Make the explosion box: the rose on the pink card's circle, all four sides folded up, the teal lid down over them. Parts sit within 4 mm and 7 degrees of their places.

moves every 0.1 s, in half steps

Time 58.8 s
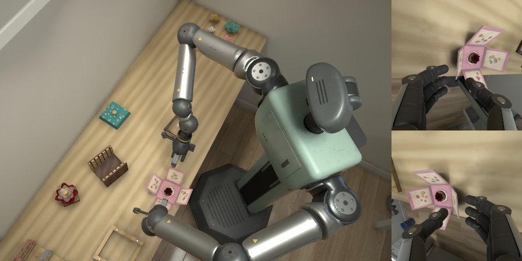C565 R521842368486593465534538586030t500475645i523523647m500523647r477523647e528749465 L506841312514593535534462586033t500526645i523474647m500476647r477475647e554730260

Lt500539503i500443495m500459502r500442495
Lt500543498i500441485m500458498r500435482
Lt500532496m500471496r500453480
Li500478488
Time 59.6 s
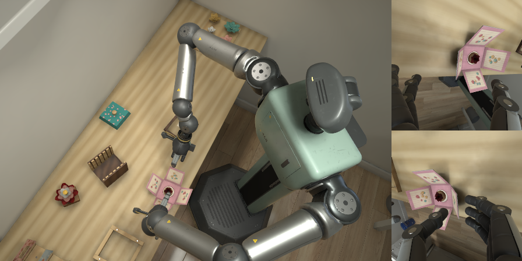C565 R521842368486593465534538586030t500475645i523523647m500523647r477523647e528749465 L506841312514593535534462586126t500575645i523400631m500427647r477398630e554730260

Rt500474505i500534504m500526504r500540502 Li500497498r500499499
Rt500461503i500557495m500541502r500566490
Rt500457497i500559485m500542497r500560485
Rt500468495r500539484 Lr500498498
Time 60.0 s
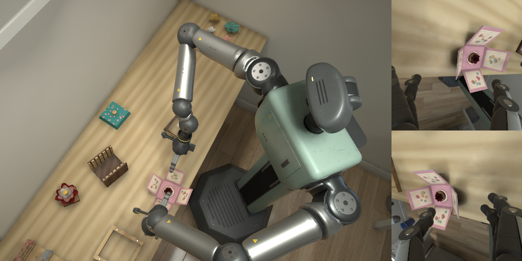C565 R521842368486593465534538586099t500444650i523575646m500560650r477580644e528749465 L506841312514593535534462586126t500575645i523397629m500427647r477399631e554730260

Rr500518489
Ri500512491r500510492
Ri500509493r500508494
R498498502502502500500t500500499i500508494m500498500 L503496497500496500500t500498500m500501500r500498498
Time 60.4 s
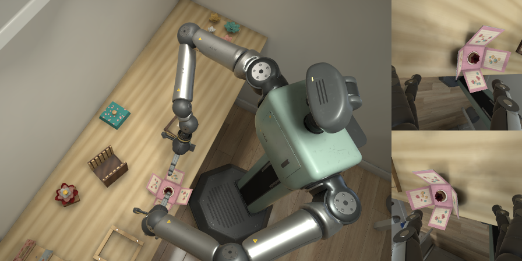C565 R521842368486593465534538586126t500426645i523598632m500573647r477600631e528749465 L506841312514593535534462586126t500576645i523397629m500427647r477399631e554730260

R485498514506508499500t500504500m500495500 L505492497501474494500t500495500m500505500
R468498524509514496500t500508500m500491500 L507490496501452485500t500491500m500508500e514524472
R460498532511516495500t500510500m500490500 L510488498502438481500t500490500m500510500r500498498
R453498537513518495500t500510499m500490499 L509486496501432479500t500490499m500510499
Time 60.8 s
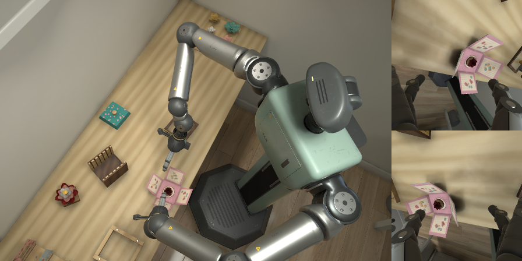C565 R515842373486595472543532585114t500433646i523603629m500564647r477603629e526747464 L507840312511591539503460592115t500567646i523397629m500435647r477399631e557733254

R450500540515520494500t500508499m500490499 L511484495502428475500t500492499m500510499
R446498543518522496500t500507500m500489500 L513484495504424472500t500493499m500503499
R443498546518524496500t500506500m500489500 L513484495505420470500t500495500m500503500
R443498546518524498500t500506500m500488500 L513484495509416467500t500501501m500506501r500498498
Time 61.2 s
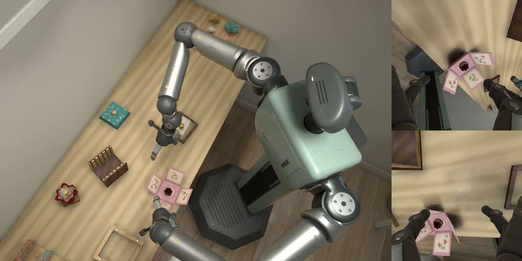C565 R503842383486598485557520580093t500441645i523603629m500552647r477603629e524745462 L508836311505589546446464576098t500559645i523397629m500443646r477400631e564739245

R439498549520526498500t500507500m500488500 L515484494510414463500t500504500m500502500
R436498552520526498500t500508499m500488500 L517484494511412459500t500500499
R435500550518526500500t500509499m500488500 L518484496513412458500t500498500m500501500
R436500552519526502500t500509500m500488500e476496467 L518484496516410455500t500494500i500501501m500507500r500498498
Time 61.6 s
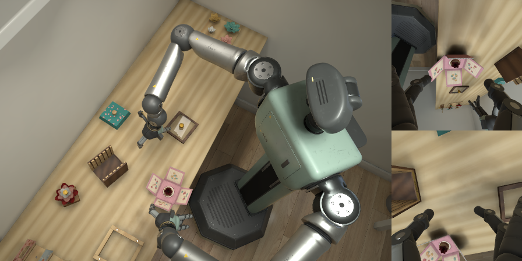C565 R489843394487599502572509569071t500449645i523603629m500538647r477603629e521744458 L511833311498584554404483522097t500560645i523397629m500445647r477401632e574746236

R436498552521528501500t500509500m500495500e471488463 L519484494519410450500t500497500i500500499m500499500r500496496
R436498552521528501500t500509500m500495500e468480458 L519484494521412448500
R435498550519526504500t500509500m500497500e467476452 L519484494522412446500r500496496
R436498552520526506500t500510500e469474452 L519486494525410441500i500496497
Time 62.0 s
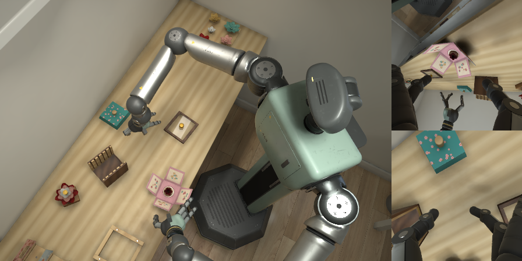C565 R474843406488598518584500554054t500459645i523603629m500531647r477603629e515740450 L514830310490578562412522458094t500557645i523401632m500445647r477401632e585754230

R438498551520524506500t500511500e470482447 L521486493527412440500i500496496
R439500549520524506500t500503500i500499501m500494499r500499501e470486441 L521486493529416440500
R443498546518522508500i500499500m500499500r500499500e472490441 L521486493531420438500i500499499
R444498543516522509500t500502500 L521488495532422435500
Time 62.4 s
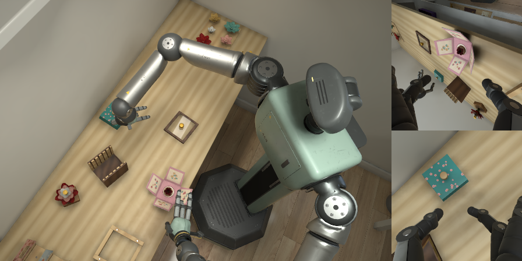C565 R460843417489593534593498537044t500465645i523602630m500527646r477602630e509737439 L518827308483570569472564428094t500557645i523397629m500445647r477401633e597761226

R450498542516520509500m500499500 L521488495535424437500e547522489
R456500539516518507500t500506499i500501499m500494499r500501499 L521488495537428436500
R459500534514516507500t500503500i500504496m500501500r500504496 L521490495537432436500
R465498528512512508500i500504496r500504496 L521492495537436436500
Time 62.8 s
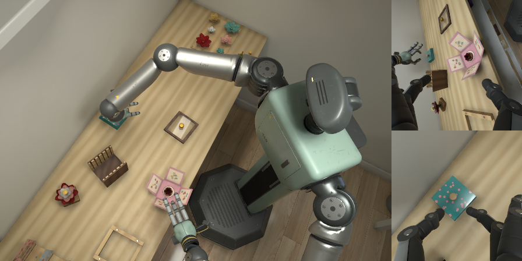C565 R449843426490588546597499524038t500469645i523598633m500525646r477598633e506739429 L522824307475562575542576451094t500557645i523397629m500445647r477401633e608766224

R481498517507506505500 L521492493539440436500
R497498505502502502500 L519494494537444438500
L521496495536448441500
Ri500504496r500504496 L520496498536452443500
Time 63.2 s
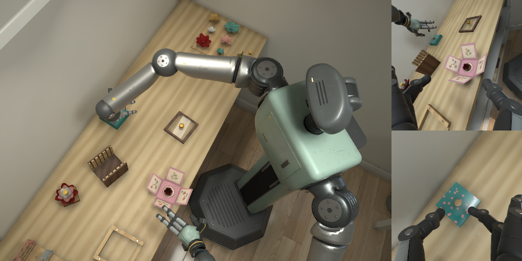C565 R447843428490587549598500521041t500469645i523598633m500528646r477598633e505740426 L526823306470553579585552497094t500557645i523397629m500445647r477401633e618770224

L518500496535456447500
R502498502 L516502496534460449500
L514504497532464452500e524510505
Ri500504496r500504496 L512506497528472459500e517508504
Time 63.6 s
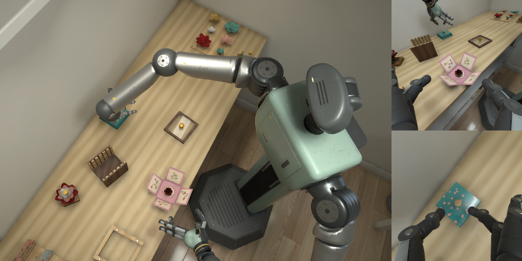C565 R447843428490587549598500521041t500469645i523598633m500528646r477598634e505740426 L529823305465546581593512533094t500557645i523397629m500445647r477401633e625773224

L508504498517484478500
L504502501506494492500
hold
Ri500504496
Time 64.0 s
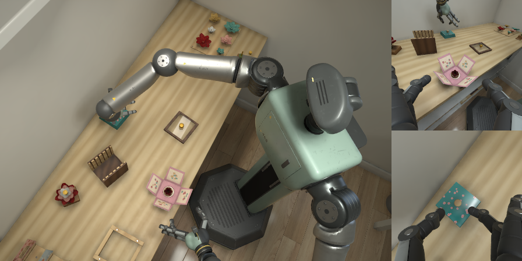C565 R447843428490587549598500521041t500469645i523597634m500528646r477597634e505740426 L529824305463544582591500541094t500557645i523397629m500445647r477401633e627774225

Rr500504497
hold
R502498502 L504498501
Ri500504497r500504496
L502498502
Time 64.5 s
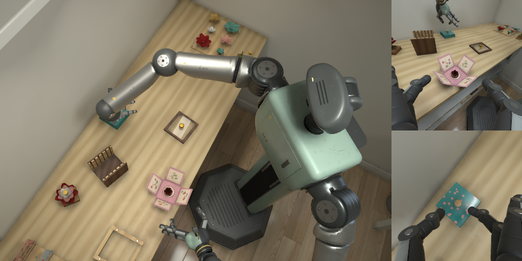C565 R447843428490587549598500521041t500469645i523597634m500528646r477600632e505740426 L529824305463544582591500541094t500557645i523397629m500445647r477401633e627774225

Rr500504497
Ri500504496
hold
R502512508i500504497r500501499
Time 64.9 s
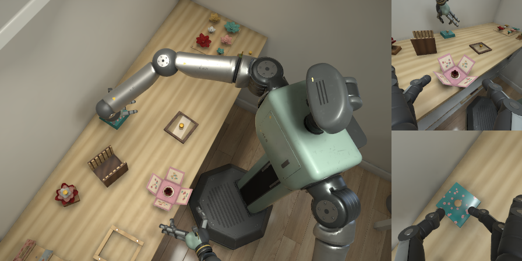C565 R447843428490587549598500521041t500469645i523599632m500528646r477602629e505740426 L529824305463544582591500541094t500557645i523397629m500445647r477401633e627774225

R502536518
R501554522500498500500
R501554520i500501499
R500548516
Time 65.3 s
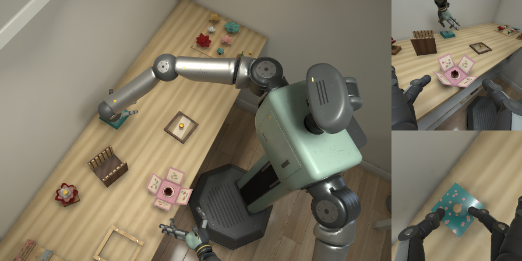C565 R446853432490587549598500521041t500469645i523603629m500528646r477602629e506747424 L529824305463544582591500541094t500557645i523397629m500445647r477401633e627774225

R501542512
R503532505
R502522502
R502510502
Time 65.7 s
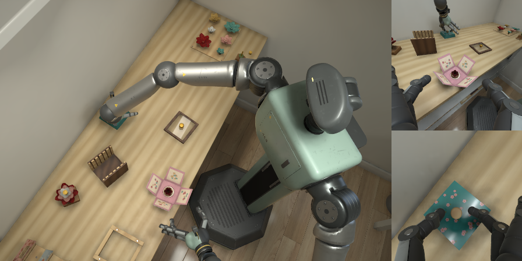C565 R446861434490587549598500521041t500469645i523602629m500528646r477602629e507752421 L529824305463544582591500541094t500557645i523397629m500445647r477401633e627774225

hold
hold
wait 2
Rt500504500m500497500
Rt500505500m500495500
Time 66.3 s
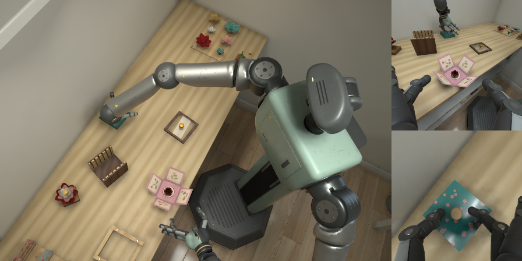C565 R446862434489587549598500521039t500471645i523602629m500527646r477602629e507753421 L529824305463544582591500541094t500557645i523397629m500445647r477401633e627774225

Rt500505500
Rt500505500m500496500
Rt500505500m500496500
Rt500505500m500496500
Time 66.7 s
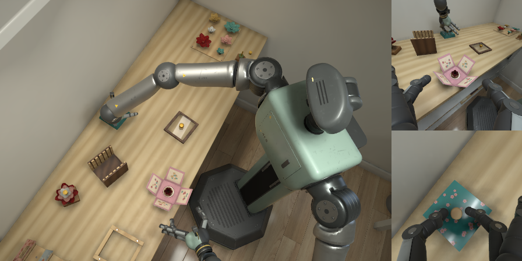C565 R446862434489587549598500521028t500476645i523602629m500522646r477602629e507753421 L529824305463544582591500541094t500557645i523397629m500445647r477401633e627774225

Rt500505500m500496500
Rt500505500m500496500
Rt500505500m500496500
Rt500505500m500496500
Rt500505500m500496500
Rt500503499m500495498
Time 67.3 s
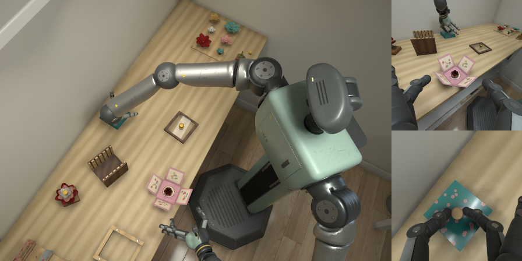C565 R446862434489587549598500521018t500482645i523602629m500518647r477602629e507753421 L529824305463544582591500541094t500557645i523397629m500445647r477401633e627774225

Rt500508496i500496504m500485494r500495504
Rt500514493i500494505m500477489r500494505
Rt500515493i500494505m500477489r500494505
Rt500515494i500494505m500477490r500494505
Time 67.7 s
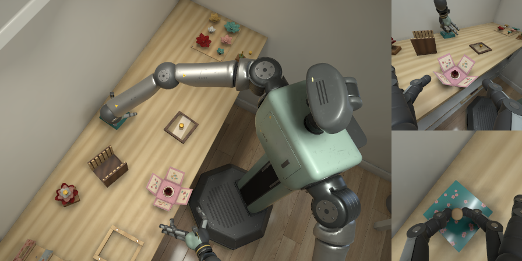C565 R446862434489587549598500521015t500483644i523598633m500516646r477597633e507753421 L529824305463544582591500541094t500557645i523397629m500445647r477401633e627774225

Ri500494505r500494505
Ri500493505r500493505
Rr500493505
R502494500
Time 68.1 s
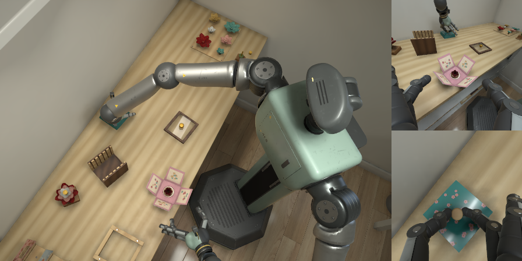C565 R446862434489587549598500521015t500483644i523590639m500516646r477590639e507753421 L529824305463544582591500541094t500557645i523397629m500445647r477401633e627774225

R502486500i500496502r500496503
R504472501i500495503r500498501
R504460501
R512456489495492497500i500495503r500501499
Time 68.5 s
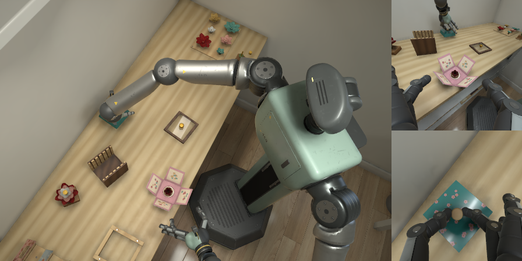C565 R446857434489587549598500522015t500483644i523586642m500516646r477585643e507749424 L529824305464544582591500541094t500557645i523397629m500445647r477401633e627774225

R530460469488478492500
R547462452482464492500
R555464442479456490500
R561468433477452491500
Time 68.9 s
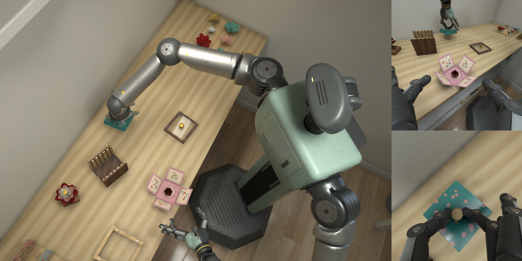C565 R454849424484592535590498544015t500483644i523582644m500516646r477584643e509739440 L529824305464544582591500541094t500557645i523397629m500445647r477401633e627774225

R565470424476448493500
R570472418474444496500e528470561
R573474416475442498500
R575476415476440501500
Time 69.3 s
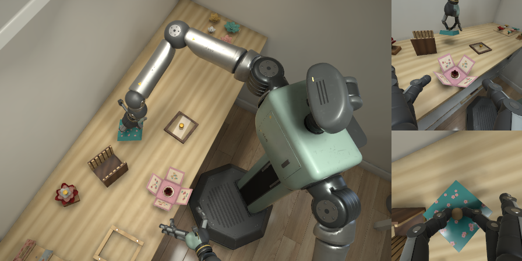C565 R468843407478597510565507576015t500483644i523582644m500516646r477584643e516733453 L529824305464544582591500541094t500557645i523397629m500445647r477401633e627774225

R577476413475438506500
R577480413476438510500
R577484413476438514500
R573486414477442517500
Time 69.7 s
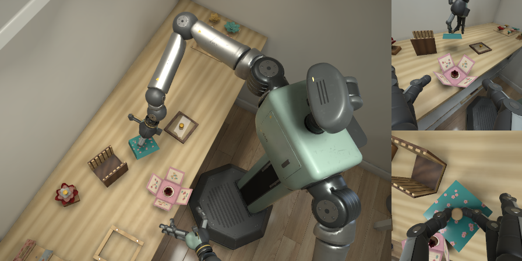C565 R484839387473595482523525594015t500483644i523582644m500516646r477584643e523733463 L529824305464544582591500541094t500557645i523397629m500445647r477401633e627774225

R571488416478444519500
R569492423480448521500e515516513
R564498428481452523500e510518506
R557504434483458524500e502520500
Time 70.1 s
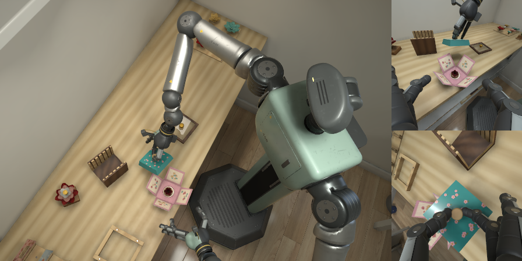C565 R498836369471585457481539590015t500483644i523582644m500516646r477584643e526736467 L529824305464544582591500541094t500557645i523397629m500445647r477401633e627774225

R551510443485464524500
R536510461489476517500
R517506484495490507500
hold
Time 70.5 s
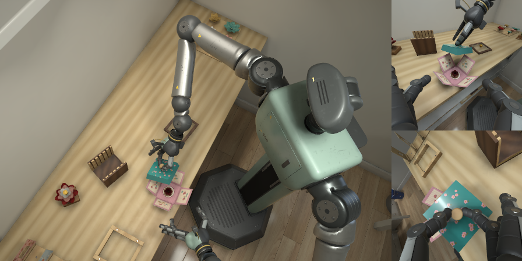C565 R506838360470578446461542582015t500483644i523582644m500516646r477584643e526740466 L529824305463544582591500541094t500557645i523397629m500445647r477401633e627774225

hold
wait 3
R502500500
hold
hold
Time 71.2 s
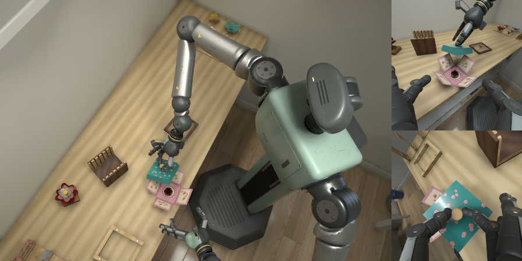C565 R506838360470578446461542582015t500483644i523582644m500516646r477584643e526740465 L529824305463544582591500541094t500557645i523397629m500445647r477401633e627774225

R502500500 L502504502
R502506500 L502536502498500500500
R504512501 L500572502496500499500
R504516501498500500500 L501592504493500497500
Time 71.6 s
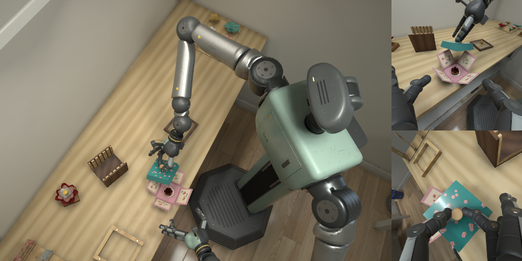C565 R506840360470578446461542582015t500483644i523582644m500516646r477584643e526741465 L529832306464545582591500541094t500557645i523397629m500445647r477401633e626777227

R502514500 L499590504493500497500
R502510500 L500588508495500497500
R504508499 L499580513495500497500
R502508502 L493560522496500499500
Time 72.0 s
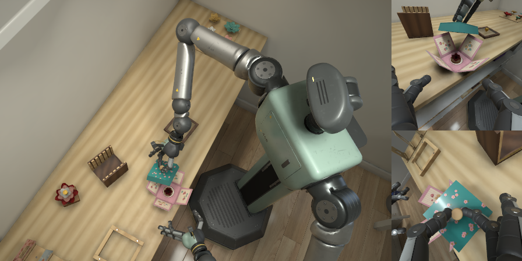C565 R506843360470578445461542582015t500483644i523582644m500516646r477584643e525743464 L528851307465549580591500540094t500557645i523397629m500445647r477401633e621783233

R502508502 L489538531
R504506499 L486520536498500500500
R503504497 L486510538
R503500495 L487502534e478506513
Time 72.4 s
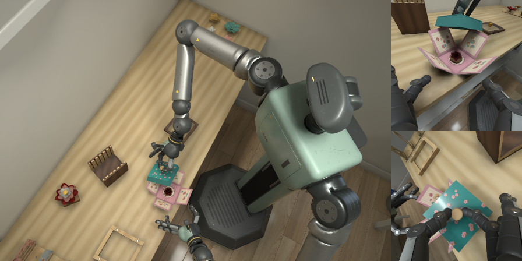C565 R506844360470578445461542582015t500483644i523582644m500516646r477584643e525744463 L525857315465550580592500540094t500557645i523397629m500445647r477401633e616788238

R505498493 L490500527
R506496492 L492498520
R506496492 L494496520
R508494490 L495494515
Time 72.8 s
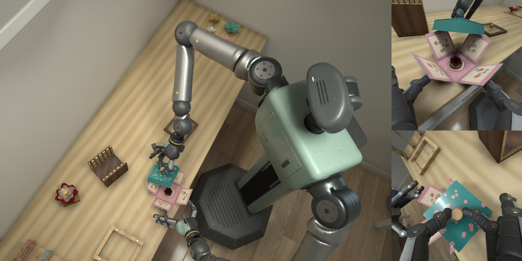C565 R507844359470578445461542582015t500483644i523582644m500516646r477584643e524744463 L523857320465550579592500540094t500557645i523397629m500445647r477401633e614789240

R509490486 L496496511
R511490483 L498496509
R510490481 L498496509
R510492481 L498496511
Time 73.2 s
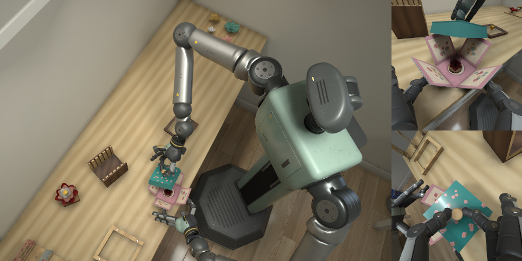C565 R508842355470578445461542582015t500483644i523582644m500516646r477584643e523745461 L522857322465550579592500540094t500557645i523397629m500445647r477401633e613789241

R510490481 L498496511
R510492481 L498496509
R512492481 L498496509
R512494481 L498498509
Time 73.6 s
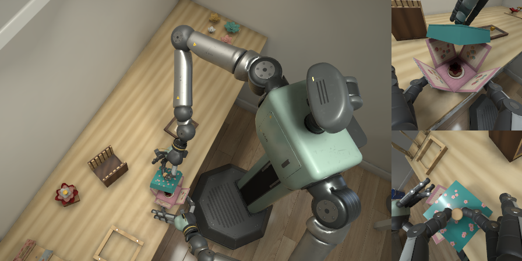C565 R510841351470578445461542582015t500483644i523582644m500516646r477584643e521745458 L521856324465550579592500540094t500557645i523397629m500445647r477401633e612790242

R512494481 L498498509
R512494481 L498496509
R512496479 L498496509
R512496479 L498496509
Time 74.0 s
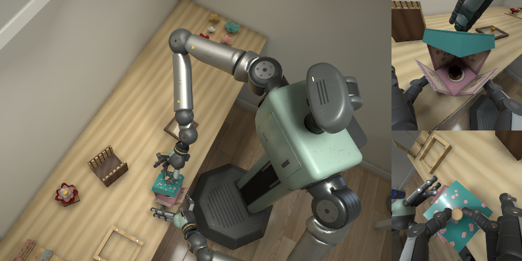C565 R512840347470578445461542582015t500483644i523582644m500516646r477584643e519747454 L520856326465550579592500540094t500557645i523397629m500445647r477401633e611791243

R512496479 L500496508
R512498481 L500496508
R512498481e487504478 L498496511
R508498488e490500484 L495496513
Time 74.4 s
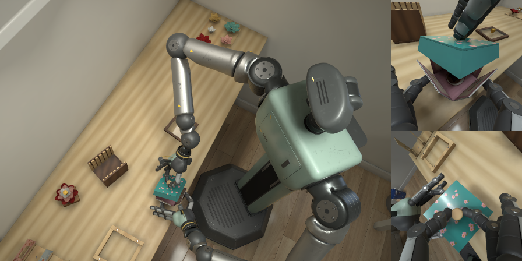C565 R514840343470578445461542582015t500483644i523582644m500516646r477584643e517748450 L519855328465550579592500540095t500557645i523397629m500445647r477401633e610791244

Re496500493 L494496518
L494496520
L495498522
L492498520
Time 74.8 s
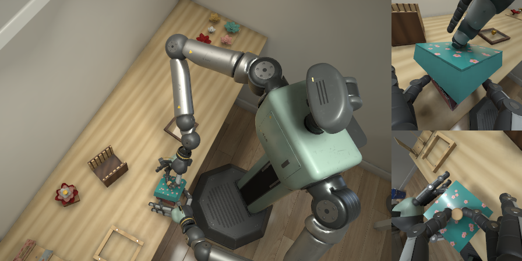C565 R514840342470578445461542582015t500483644i523582644m500516646r477584643e516748450 L518855332465550579592500540095t500557645i523397629m500444647r477401633e608792246

L494498518
R502496500503500503500 L496498511t500501500
R502494500509500504500 L501498504
R503498497516500507500
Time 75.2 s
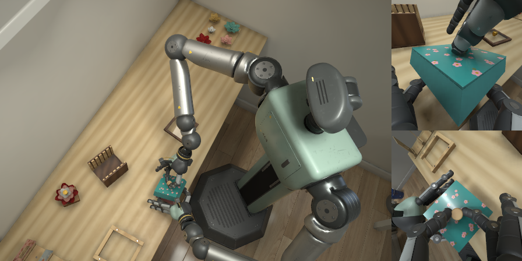C565 R514840342468579448460539583015t500483644i523582644m500516646r477584643e515748448 L516855335465550579592500540095t500557645i523397629m500444647r477401633e607793248

R505504493521500510500
R508510490521500510500
R506510490523500509500 L502498500
R505510493521500510500
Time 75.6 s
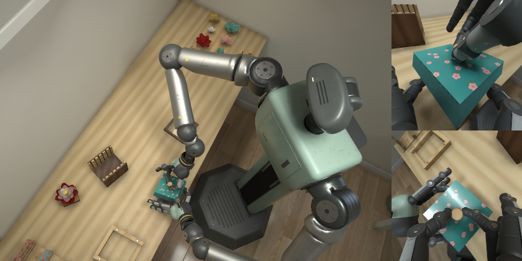C565 R515842341463584460458523588015t500483644i523582644m500516646r477584643e510749436 L516855334465550579592500540096t500558645i523397629m500444647r477401633e607793248

R503506493516502509500 Lt500499500
R503504497512502506500 L502500500m500501500
R502500502 L503500497
R501500506 L505500497
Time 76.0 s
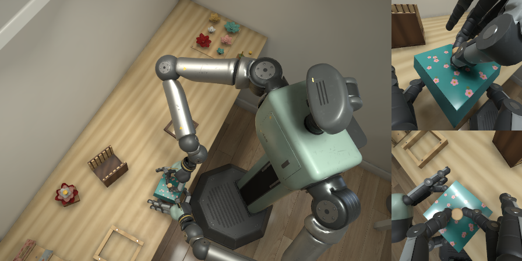C565 R515843340459585468458514590015t500483644i523582644m500516646r477584643e508750427 L516855334465550579592500540096t500557645i523397629m500444647r477401633e607793248

R499498506 L505500495
L506502490
R500498502 L508504482
L516504470
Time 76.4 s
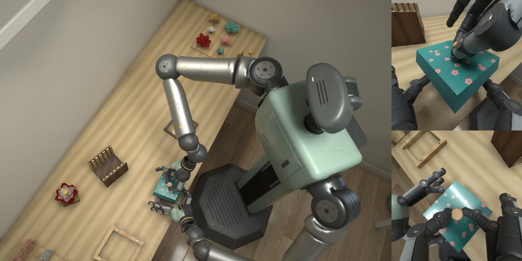C565 R514843341459585468458514590015t500483644i523582644m500516646r477584643e508750428 L517856332465550579592500540095t500557645i523397629m500445647r477401633e608793246

L520504461
L524504453
L526502451
L523500456e515482474
